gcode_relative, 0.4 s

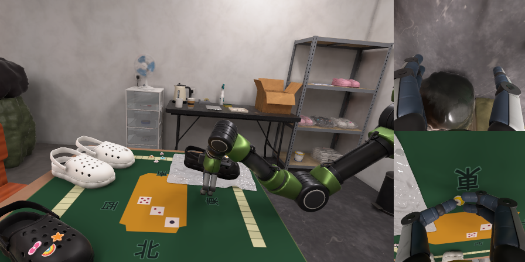R 693 -260 776, 13 6 -99, -1 100 6, 9, tips 0 -13 129, 12 12 130, -12 13 131. L 564 221 372, 20 0 -98, -98 0 -20, 126, tips 0 75 145, 12 -74 147, -12 -74 147. Camera 777 384 1192, -6 -95 -29, -100 3 8

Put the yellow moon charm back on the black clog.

T1 G91 G1 X-1.8 Y-1.2 Z38.3 A14.4 B-24.2 C-24.2 S0.0
